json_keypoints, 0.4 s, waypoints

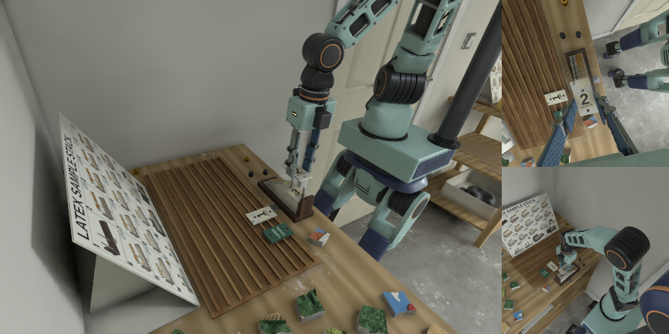R 378 16 141, 0 -1 -100, -100 2 0, 41. Base. Camera 832 460 533, -47 -69 -55, -85 52 7
{"arm": {"points": [377.5, 17.0, 261.4, 408.4, 15.7, 141.6, 347.7, 16.7, 141.3]}, "base": [0.0, 0.0, 0.000]}

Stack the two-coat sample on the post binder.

{"arm": {"points": [377.4, 25.8, 245.8, 404.0, 24.7, 126.0, 352.0, 25.5, 125.7]}, "base": [-0.1, 0.2, 0.000]}
